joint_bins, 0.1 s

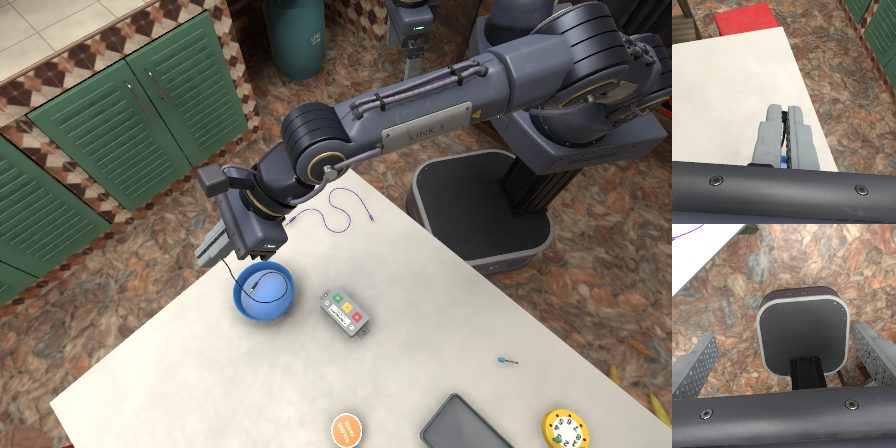R joints -49 42 -13 76 -8 76 41, 440 70 251, 0 0 -100, 0 -100 0, 110. L joints 9 52 0 38 -27 36 9, 802 405 276, 75 19 -63, 25 -97 0, 4. Torso joints 504. Camera 653 629 751, -6 -45 -89, -98 18 -3

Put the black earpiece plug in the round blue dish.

128 128 128 128 128 128 128 255 126 132 126 129 127 128 132 11 128
